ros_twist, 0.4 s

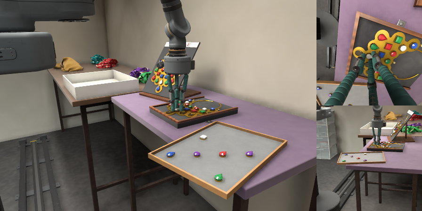R 586 86 41, -2 0 -100, 51 86 -1, 23. Camera 98 -652 325, 46 84 -30, 87 -49 -3

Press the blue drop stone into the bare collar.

twist: {linear: {x: -0.001, y: -0.002, z: 0.013}, angular: {x: 0.00, y: 0.00, z: 0.00}}
gripper: {position: 0.023}
